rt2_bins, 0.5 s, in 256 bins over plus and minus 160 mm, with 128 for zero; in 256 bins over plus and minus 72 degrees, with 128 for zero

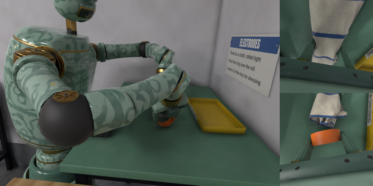R 507 -137 905, 0 61 -79, 92 31 23, 67. L 498 -9 901, -3 -30 -95, 99 -11 1, 51. Base. Camera 446 -752 1184, -5 95 -30, 100 6 3

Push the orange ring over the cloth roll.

0 128 146 128 129 124 133 134 128 128 128 128 128 128 159 128 128 128
